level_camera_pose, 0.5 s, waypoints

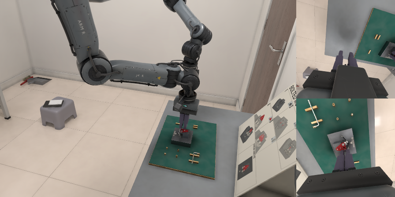R 166 559 779, 0 100 0, -94 0 33, 6. L 203 507 986, 0 100 0, -22 0 -98, 20. Base. Camera 629, 2 49 87, 100 -3 0
R541640445500600500406500533006 L551627496500600500478500402020 B500500500

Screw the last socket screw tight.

R542640444500600500408500540021
